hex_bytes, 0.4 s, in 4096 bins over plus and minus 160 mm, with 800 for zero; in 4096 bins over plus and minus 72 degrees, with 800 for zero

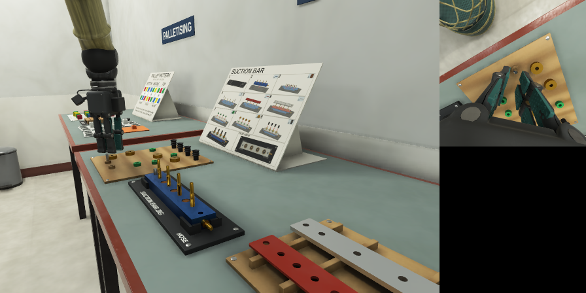R -305 180 779, 0 100 0, 24 0 97, 22. Camera 1019, -1 24 97, 100 2 0

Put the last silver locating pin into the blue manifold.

7EE81B8CF800800800CDE
